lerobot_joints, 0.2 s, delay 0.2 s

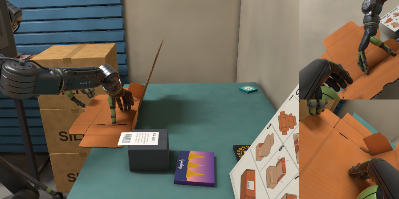R joints 67 16 -87 68 95 -47 -42, 514 36 796, 1 2 -100, 12 99 3, 96, tips 15 -11 123, 21 105 124, 4 107 125, -12 107 122, -28 105 102. L joints -39 12 -6 122 -32 4 38, 349 159 807, 72 -19 -67, -65 15 -74, 48, tips 15 -15 124, 21 -78 125, 4 -78 125, -12 -79 122, -28 -81 109. Torso joints 417. Base. Camera 759 -1042 1297, -10 92 -38, 99 9 -5
{"right_j1.pos": 66.7, "right_j2.pos": 16.4, "right_j3.pos": -86.7, "right_j4.pos": 67.8, "right_j5.pos": 95.3, "right_j6.pos": -46.7, "right_j7.pos": -42.5, "right_grip.pos": 100, "right_thumb_x.pos": 15.3, "right_thumb_y.pos": -11.4, "right_thumb_z.pos": 123.3, "right_index_x.pos": 21.4, "right_index_y.pos": 105.1, "right_index_z.pos": 124.4, "right_middle_x.pos": 4.5, "right_middle_y.pos": 106.6, "right_middle_z.pos": 125.0, "right_ring_x.pos": -12.3, "right_ring_y.pos": 107.3, "right_ring_z.pos": 121.6, "right_little_x.pos": -28.4, "right_little_y.pos": 104.7, "right_little_z.pos": 101.9, "left_j1.pos": -38.5, "left_j2.pos": 11.9, "left_j3.pos": -6.3, "left_j4.pos": 121.8, "left_j5.pos": -31.6, "left_j6.pos": 3.8, "left_j7.pos": 37.6, "left_grip.pos": 50, "left_thumb_x.pos": 14.5, "left_thumb_y.pos": -14.9, "left_thumb_z.pos": 124.2, "left_index_x.pos": 21.0, "left_index_y.pos": -78.0, "left_index_z.pos": 125.1, "left_middle_x.pos": 4.0, "left_middle_y.pos": -78.3, "left_middle_z.pos": 125.2, "left_ring_x.pos": -12.1, "left_ring_y.pos": -78.8, "left_ring_z.pos": 121.7, "left_little_x.pos": -27.8, "left_little_y.pos": -80.7, "left_little_z.pos": 109.3, "t1.pos": 416.9, "forward.pos": 0.0, "left.pos": 0.0, "turn_left.pos": 0.0}

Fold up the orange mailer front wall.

{"right_j1.pos": 66.6, "right_j2.pos": 16.5, "right_j3.pos": -86.7, "right_j4.pos": 67.8, "right_j5.pos": 95.3, "right_j6.pos": -46.6, "right_j7.pos": -42.5, "right_grip.pos": 100, "right_thumb_x.pos": 15.3, "right_thumb_y.pos": -12.5, "right_thumb_z.pos": 122.7, "right_index_x.pos": 21.4, "right_index_y.pos": 105.6, "right_index_z.pos": 124.5, "right_middle_x.pos": 4.0, "right_middle_y.pos": 106.8, "right_middle_z.pos": 125.2, "right_ring_x.pos": -12.5, "right_ring_y.pos": 107.4, "right_ring_z.pos": 121.3, "right_little_x.pos": -28.2, "right_little_y.pos": 104.9, "right_little_z.pos": 102.2, "left_j1.pos": -33.2, "left_j2.pos": 11.1, "left_j3.pos": -6.9, "left_j4.pos": 116.4, "left_j5.pos": -31.4, "left_j6.pos": 4.3, "left_j7.pos": 37.2, "left_grip.pos": 50, "left_thumb_x.pos": 14.0, "left_thumb_y.pos": -15.0, "left_thumb_z.pos": 124.5, "left_index_x.pos": 20.9, "left_index_y.pos": -77.5, "left_index_z.pos": 125.0, "left_middle_x.pos": 4.0, "left_middle_y.pos": -78.2, "left_middle_z.pos": 125.2, "left_ring_x.pos": -12.3, "left_ring_y.pos": -79.2, "left_ring_z.pos": 121.9, "left_little_x.pos": -27.8, "left_little_y.pos": -80.2, "left_little_z.pos": 109.3, "t1.pos": 416.9, "forward.pos": -0.2, "left.pos": -0.1, "turn_left.pos": 0.0}
